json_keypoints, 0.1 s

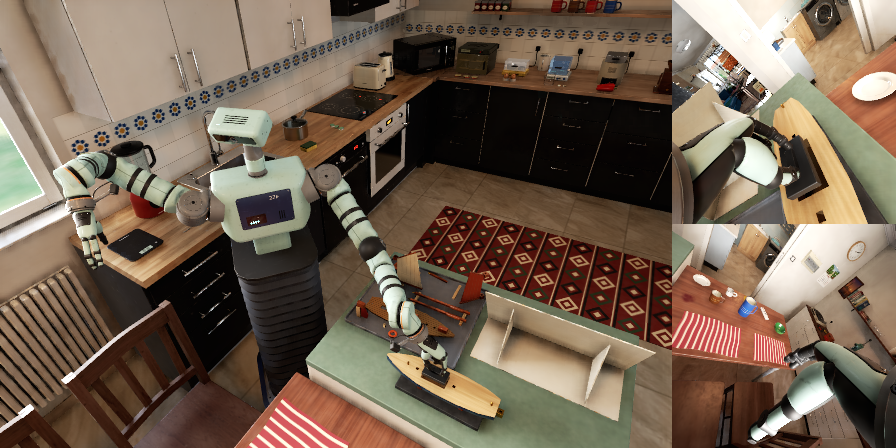R 314 -445 540, 0 0 -100, 100 0 0, 81, tips 13 -10 103, 18 89 104, 3 90 105. L 656 361 120, 8 1 -100, -64 -77 -6, 11, tips 11 -26 105, 19 -63 107, 5 -36 62. Base. Camera 1267 -38 1164, -79 19 -58, 28 96 -7
{"right": {"points": [314.5, -445.0, 660.0, 264.1, -445.1, 540.1, 364.7, -444.9, 540.0], "thumb": [12.6, -10.3, 103.3], "index": [17.8, 89.0, 104.3], "middle": [3.4, 89.6, 105.3]}, "left": {"points": [645.9, 359.8, 239.3, 645.8, 349.2, 118.8, 665.3, 372.8, 120.6], "thumb": [10.8, -26.2, 104.5], "index": [19.5, -62.6, 107.2], "middle": [5.3, -36.3, 62.3]}, "base": [0.0, 0.0, 0.000]}

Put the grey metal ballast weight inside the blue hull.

{"right": {"points": [314.2, -445.2, 660.1, 263.8, -445.3, 540.1, 364.4, -445.1, 540.0]}, "left": {"points": [644.7, 359.9, 239.9, 649.4, 352.8, 119.8, 662.4, 368.5, 121.1], "thumb": [14.1, -39.3, 100.4], "index": [18.5, -50.6, 104.9], "middle": [5.2, -36.6, 61.7]}}
